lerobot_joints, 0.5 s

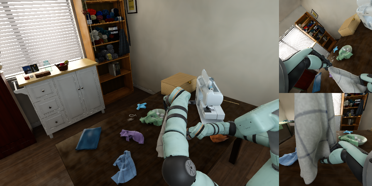R joints 89 24 -50 103 55 -88 136, 588 146 139, 10 74 -67, 99 -14 0, 0, tips 12 36 105, 15 42 105, 4 38 105. L joints -15 146 70 90 122 -69 60, 601 141 374, 24 -7 -97, -93 25 -25, 0, tips 14 -44 103, 22 -39 104, 5 -39 105. Torso joints 78. Base. Camera 84 600 845, 77 -44 -47, -54 -84 -8
{"right_j1.pos": 89.4, "right_j2.pos": 24.5, "right_j3.pos": -50.3, "right_j4.pos": 102.6, "right_j5.pos": 55.3, "right_j6.pos": -87.5, "right_j7.pos": 135.8, "right_grip.pos": 0, "right_thumb_x.pos": 11.5, "right_thumb_y.pos": 35.7, "right_thumb_z.pos": 105.4, "right_index_x.pos": 14.9, "right_index_y.pos": 42.0, "right_index_z.pos": 105.2, "right_middle_x.pos": 4.5, "right_middle_y.pos": 38.1, "right_middle_z.pos": 105.1, "left_j1.pos": -15.1, "left_j2.pos": 146.3, "left_j3.pos": 70.0, "left_j4.pos": 90.2, "left_j5.pos": 122.1, "left_j6.pos": -68.6, "left_j7.pos": 60.0, "left_grip.pos": 0, "left_thumb_x.pos": 14.1, "left_thumb_y.pos": -43.8, "left_thumb_z.pos": 103.4, "left_index_x.pos": 21.5, "left_index_y.pos": -38.6, "left_index_z.pos": 104.4, "left_middle_x.pos": 4.6, "left_middle_y.pos": -38.6, "left_middle_z.pos": 105.3, "t1.pos": 78.0, "forward.pos": 0.0, "left.pos": 0.0, "turn_left.pos": 0.0}

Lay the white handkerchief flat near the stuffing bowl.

{"right_j1.pos": 88.7, "right_j2.pos": 29.2, "right_j3.pos": -48.8, "right_j4.pos": 105.1, "right_j5.pos": 59.7, "right_j6.pos": -87.0, "right_j7.pos": 131.3, "right_grip.pos": 0, "right_thumb_x.pos": 14.0, "right_thumb_y.pos": 53.2, "right_thumb_z.pos": 98.9, "right_index_x.pos": 16.2, "right_index_y.pos": 30.0, "right_index_z.pos": 100.5, "right_middle_x.pos": 4.3, "right_middle_y.pos": 33.4, "right_middle_z.pos": 102.2, "left_j1.pos": -15.3, "left_j2.pos": 145.2, "left_j3.pos": 69.3, "left_j4.pos": 91.3, "left_j5.pos": 120.4, "left_j6.pos": -67.7, "left_j7.pos": 60.1, "left_grip.pos": 0, "left_thumb_x.pos": 14.8, "left_thumb_y.pos": -57.1, "left_thumb_z.pos": 97.5, "left_index_x.pos": 15.8, "left_index_y.pos": -29.8, "left_index_z.pos": 100.1, "left_middle_x.pos": 4.3, "left_middle_y.pos": -33.2, "left_middle_z.pos": 102.2, "t1.pos": 78.0, "forward.pos": 0.1, "left.pos": -0.1, "turn_left.pos": 0.0}
